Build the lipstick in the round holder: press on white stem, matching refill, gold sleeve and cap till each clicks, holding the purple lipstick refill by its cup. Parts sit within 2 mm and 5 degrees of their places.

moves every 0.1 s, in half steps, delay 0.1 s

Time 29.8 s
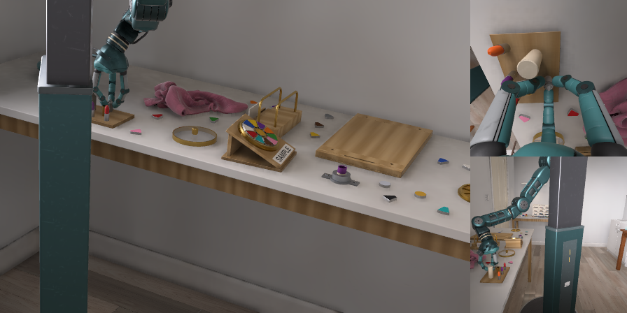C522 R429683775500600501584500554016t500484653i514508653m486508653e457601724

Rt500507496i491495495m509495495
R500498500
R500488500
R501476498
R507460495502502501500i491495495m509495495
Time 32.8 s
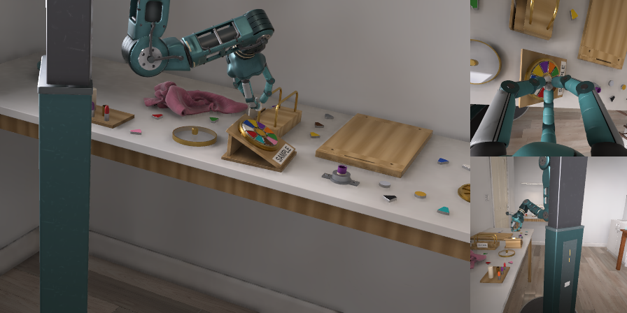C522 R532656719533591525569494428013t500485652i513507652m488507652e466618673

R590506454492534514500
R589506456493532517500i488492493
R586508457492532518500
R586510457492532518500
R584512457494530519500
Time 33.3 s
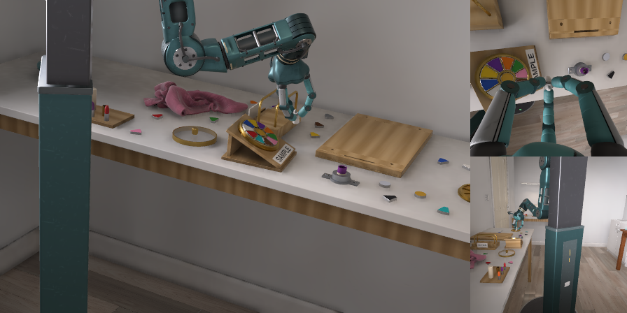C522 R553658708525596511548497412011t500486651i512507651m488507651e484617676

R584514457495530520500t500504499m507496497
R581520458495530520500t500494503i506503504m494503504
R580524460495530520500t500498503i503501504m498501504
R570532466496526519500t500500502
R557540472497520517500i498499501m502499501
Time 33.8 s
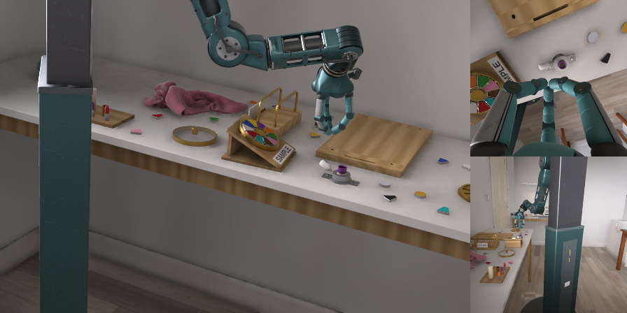C522 R576664695506600501520500402006t500488652i510506652m491505652e513606675

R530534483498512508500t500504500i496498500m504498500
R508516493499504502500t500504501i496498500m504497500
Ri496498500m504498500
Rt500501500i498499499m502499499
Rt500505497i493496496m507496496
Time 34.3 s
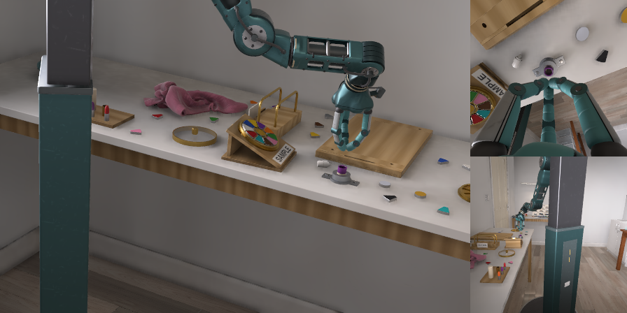C522 R582669692500600500513500401000t500492654i508504653m493504654e519602674

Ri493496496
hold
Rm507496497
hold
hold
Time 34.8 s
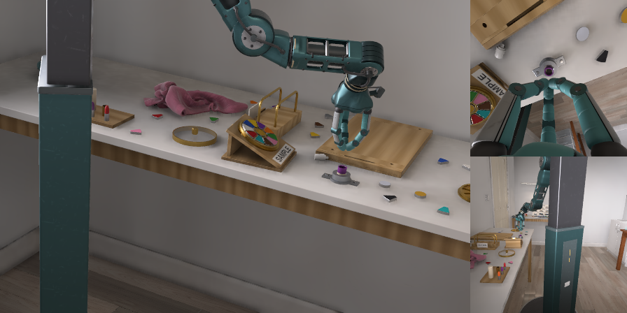C522 R582669692500600500513500401000t500492653i507504653m494504653e518602674

hold
R498500512501504498500
R494500527503510495500t500501499i497498498m503498497
R488502550504518489500t500492500i506503500m494503499
R481504570506524485500t500485500i513507500m487508499
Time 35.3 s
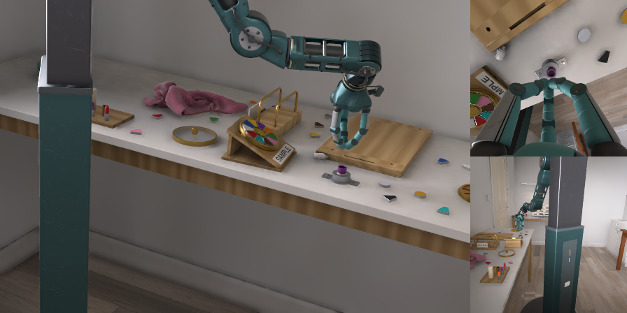C522 R581669696503600501508501400000t500491653i507504653m493504653e514605676

R479506578510528483500t500485500i514508500m486508500
R481506574510530483500i510506500m489506500
R483510566509532480500
R486514558509532480500
R489518549509532480500
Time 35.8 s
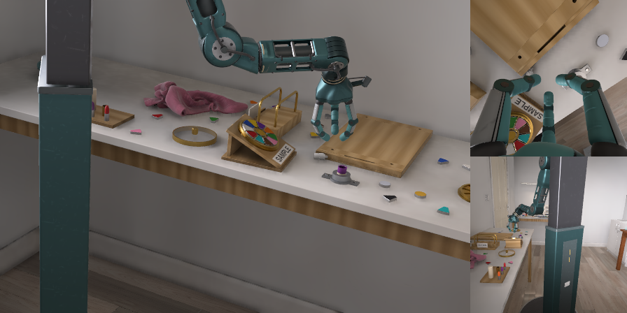C522 R577671713518598505485508401031t500476653i520512652m480512652e500612680

R491518541509532480500
R491520532509532480500
R493522521511532481500
R496522511509528484500
R497516505505520487500
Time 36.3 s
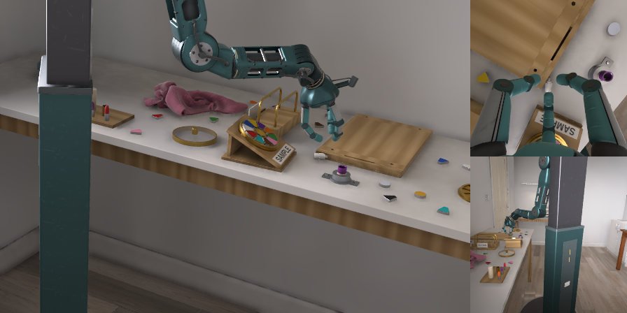C522 R575676723536593505459520411032t500476653i521512652m479512652e487616681

R499508502502510492500
hold
hold
hold
R500510500
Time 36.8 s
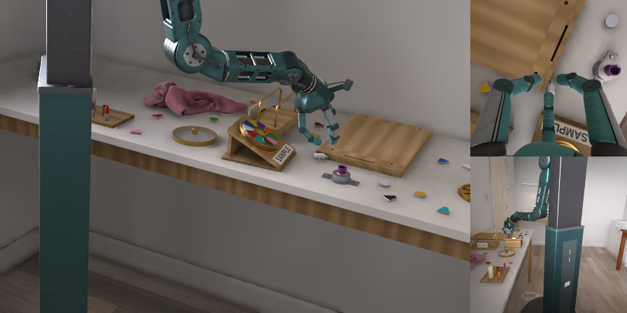C522 R575678724542591504453525416032t500476653i521512652m479512652e484617681

R500518500
R500522500
R500522500
R500520500
R500516500
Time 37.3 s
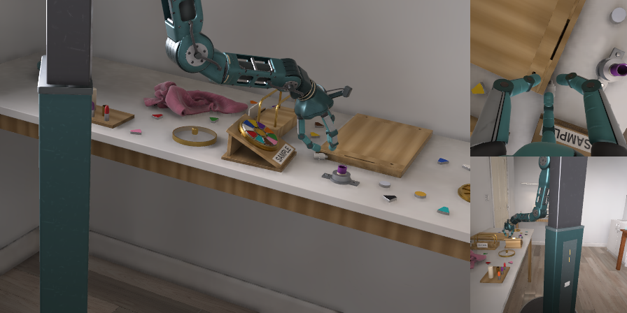C522 R575683724542591503453525415032t500476653i521512652m479512652e484616681

R500510500
R498508499
R500506496
R501504489m497502502
R502504485500500500500m496502503
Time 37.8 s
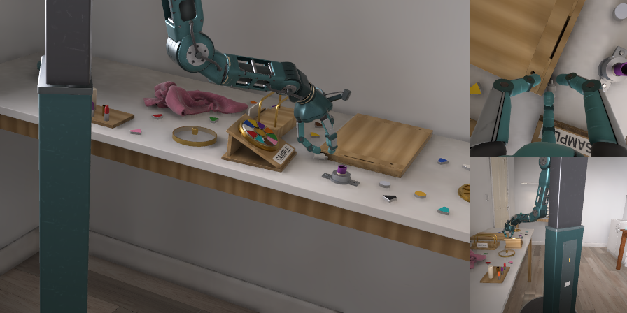C522 R575684723542591504453525416030t500476653i521512652m482511651e485616681

R500504484m495503503
R500502484
R500504484
R500506484m494503503
R496506482
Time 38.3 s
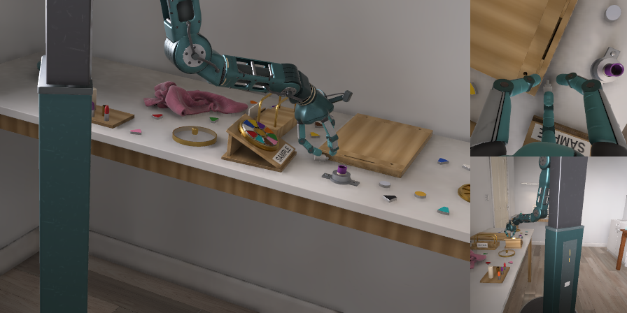C522 R575684720542591504453526416031t500476653i521512652m481511652e484617680

R495508484
R496506486m493504503
R498500492
R499492497m492505503
R500484500m497502500
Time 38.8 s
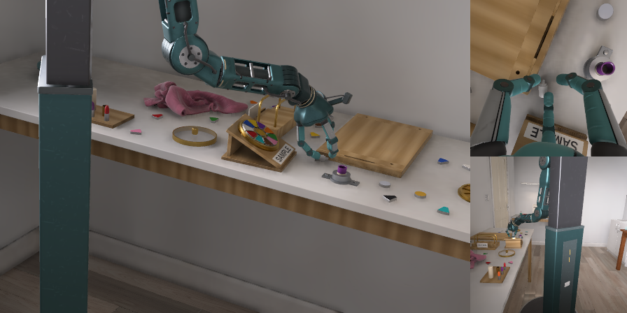C522 R575684716542591504453525416035t500476653i521512652m475514655e482617678

R499480502m503498498
hold
hold
hold
hold
R501500510
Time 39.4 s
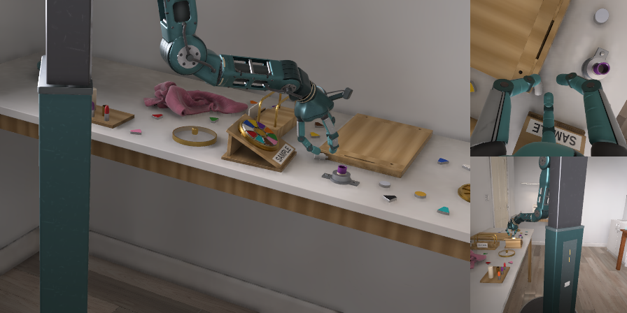C522 R574681717542591504453525416033t500476653i521512652m478513653e481617678

R501500519
R502500529
R503502531
R502506529
R501512519
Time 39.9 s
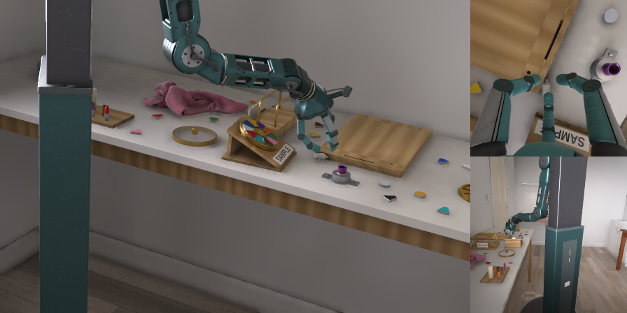C522 R575681723542591504453525416033t500476653i521512652m478513653e484617681

R500514509
R501512503
R500508500m501500500
R500508500
R500506500
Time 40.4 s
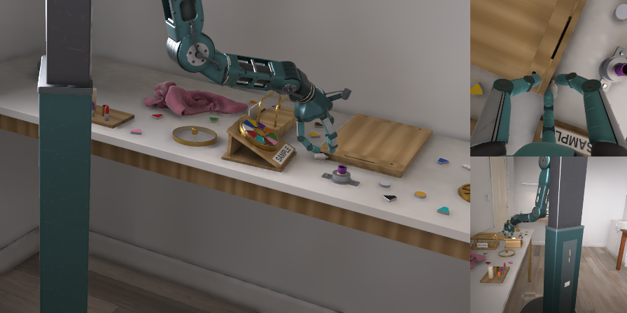C522 R575684724542591504453525416031t500476653i521512652m481511652e485616681

Rm497502501
hold
Rm496502502
hold
R500504496m495503502
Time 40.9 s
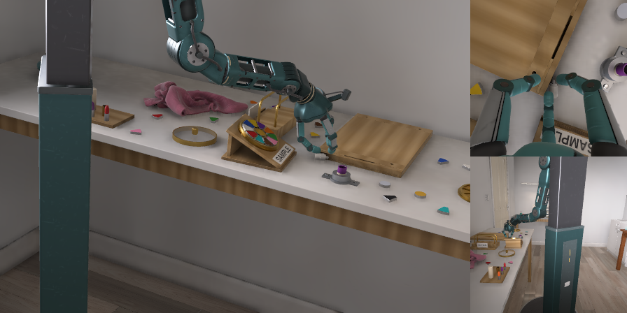C522 R575684725542591504453526416030t500476653i521512652m481511651e485616681

R499504493
R500504488m494503503
R500504488
R500504488m494504503
R499506490m493504503
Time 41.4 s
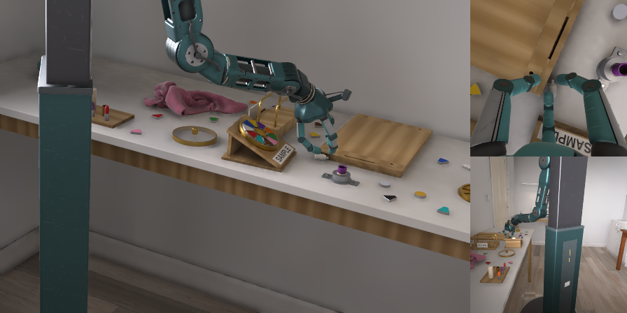C522 R575684723542591504453526416030t500476653i521512652m481511651e485616681

R499506493
Rm492505504
hold
Rm491505504
hold
R500506496m491505504
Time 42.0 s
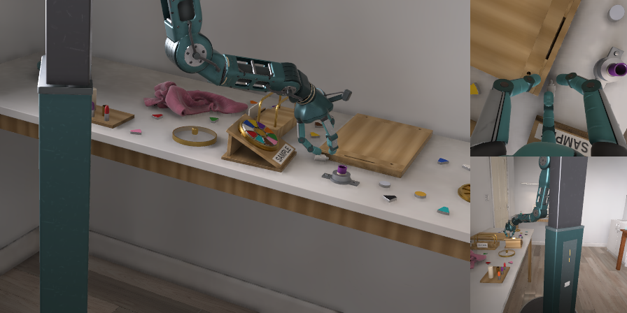C522 R575684722542591504453526416031t500476653i521512652m481511652e484617680

R502506492m490506504
R501504489
R500504488
R500506488m491505503
R499506490500500500500
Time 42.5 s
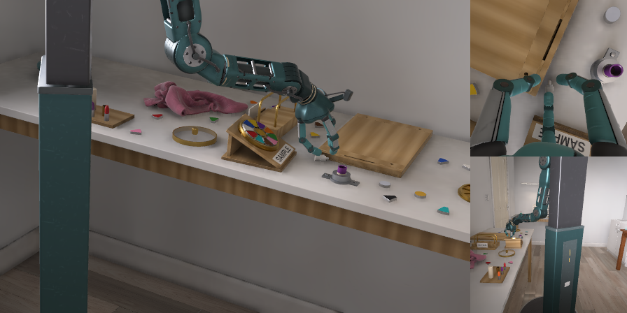C522 R575683720542591504453526416032t500476653i521512652m479512653e484617680

R498502495m492505502
R498496499
R502490505
R502488513m496502501
R504498514m499500500
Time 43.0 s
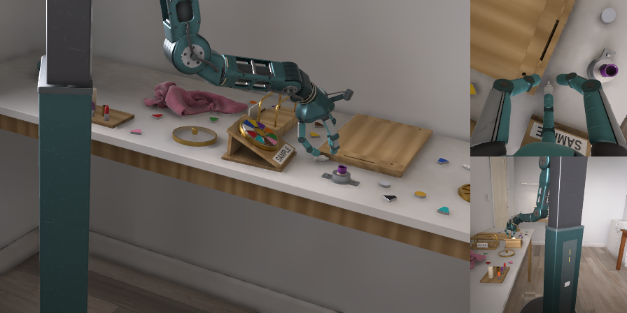C522 R576682720542591504453526416037t500476653i521512652m472516655e483617680

R500512512m506497498
R501518507m507496498
R501518503m506497498
R502512501m503498499
R501508498
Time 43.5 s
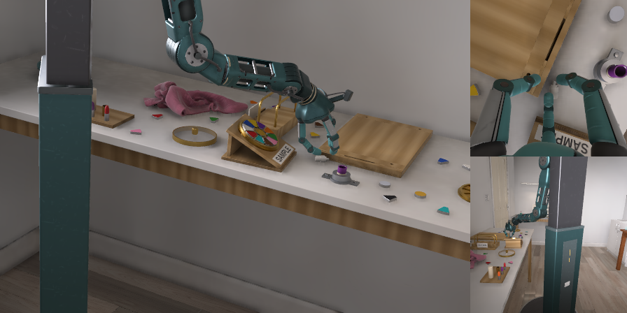C522 R576685722542591504453526416032t500476653i521512652m479512652e485616681

R500502496m500500501
R500498491
R500494488m499500500
R501496487
R501496487
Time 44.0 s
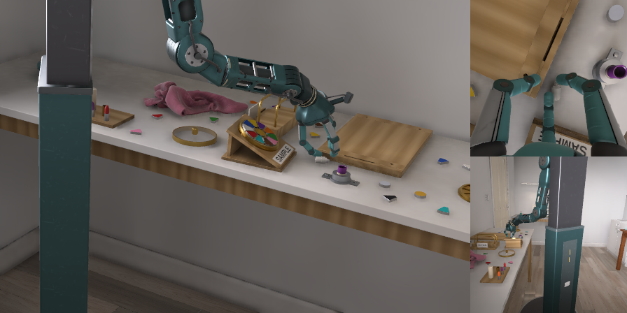C522 R576685720542591504453526416032t500476653i521512652m479512653e484617680

R501498487
R499498486
R500498484
R499500486
R500500488
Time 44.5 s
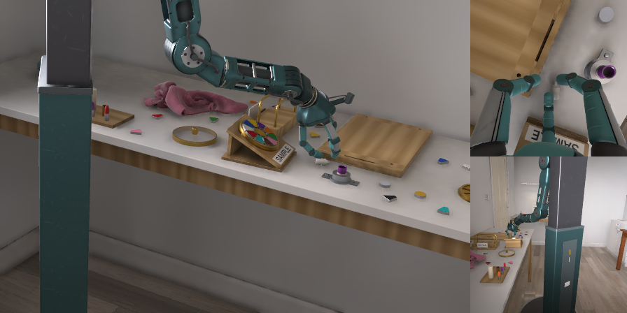C522 R576684716542591504453526416032t500476653i521512652m479512652e483617679

hold
hold
hold
hold
hold
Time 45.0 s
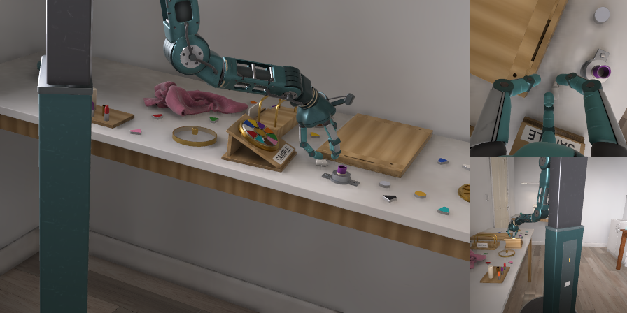C522 R576684715542591504453526416032t500476653i521512652m479512652e483617678

hold
R500490500499500506500
R499480497499500513500
R497478494498500524500
R493486492498500533500
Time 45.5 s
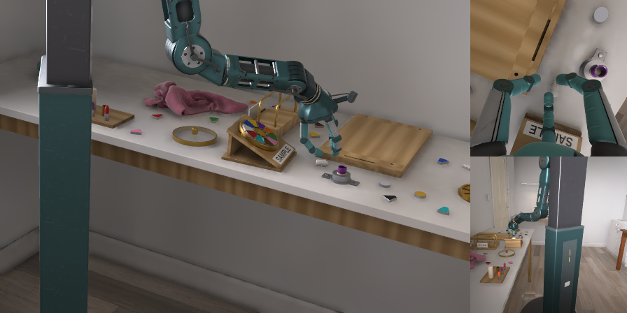C522 R575681715536593504451522416032t500476653i521512652m479512652e484617679

R493492492496500537500
R493498492495500538500
R491508492497498535500
R491518492497498530500
R492528493499500518500
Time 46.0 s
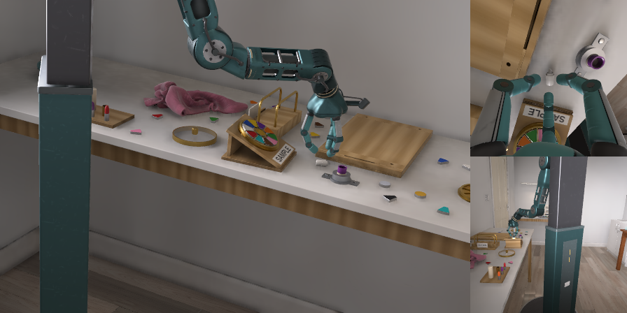C522 R572682712503600500448502415032t500476653i521512652m479512652e498613681

R495532497
R497530498
R500522500
R502516501
R502512501
